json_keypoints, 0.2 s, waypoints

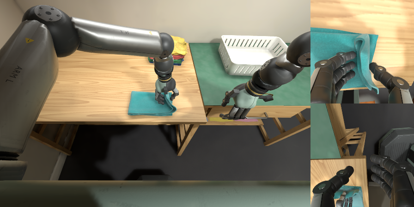R 429 -302 116, 10 14 -99, -100 1 -10, 35, tips 0 -27 145, 23 26 147, 0 26 147, -23 26 147. L 543 -61 43, 0 -13 -99, -1 -99 13, 27, tips 0 23 145, 23 -22 147, 0 -22 147, -23 -22 147. Base. Head 0 55. Camera 127 -2 596, 57 0 -82, 0 -100 0
{"right": {"points": [417.5, -318.7, 234.5, 456.7, -302.2, 118.9, 401.5, -301.7, 113.6], "thumb": [0.0, -27.1, 145.3], "index": [23.0, 25.6, 146.9], "middle": [0.0, 26.1, 146.5], "ring": [-23.0, 25.6, 146.8]}, "left": {"points": [542.6, -45.9, 161.6, 542.4, -84.7, 45.6, 542.9, -37.9, 39.5], "thumb": [0.0, 23.1, 145.3], "index": [23.0, -21.8, 146.6], "middle": [0.0, -21.8, 147.0], "ring": [-23.0, -21.6, 146.7]}, "base": [0.0, 0.0, 0.000], "head": [0.001, 0.960]}

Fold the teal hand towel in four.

{"right": {"points": [417.5, -318.8, 234.5, 456.8, -302.3, 118.9, 401.4, -301.7, 113.6], "thumb": [0.0, -26.6, 145.2], "index": [23.0, 25.3, 146.8], "middle": [0.0, 26.2, 146.5], "ring": [-23.0, 25.4, 146.8]}, "left": {"points": [542.6, -47.9, 162.5, 542.7, -87.7, 46.9, 542.7, -40.9, 40.4], "thumb": [0.0, 23.2, 145.3], "index": [23.0, -21.8, 146.5], "middle": [0.0, -22.0, 147.0]}, "base": [0.0, -0.1, 0.000], "head": [0.001, 0.958]}
